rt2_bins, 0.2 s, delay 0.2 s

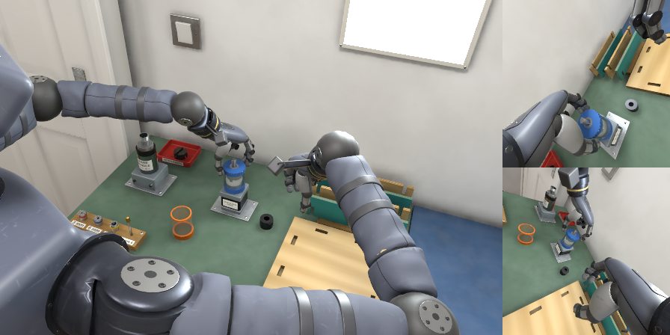R 540 -218 199, 0 0 -100, 73 69 0, 50, tips 15 14 124, 24 79 125, 6 79 125, -10 41 66, -21 39 60. L 615 -11 147, 0 0 -100, -90 43 0, 59, tips 15 -10 125, 23 -83 125, 7 -83 125, -10 -41 65, -21 -40 58. Base. Camera -116 -455 849, 68 37 -64, 49 -87 2

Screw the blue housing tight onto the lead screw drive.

0 128 128 128 128 128 128 121 128 128 128 128 128 128 128 128 128 128 128 128 128 128 128 129 128 128 127 128 210 99 128 128 128 128 128 128 128 128 128 128 128 128 128 128 128 128 128 128
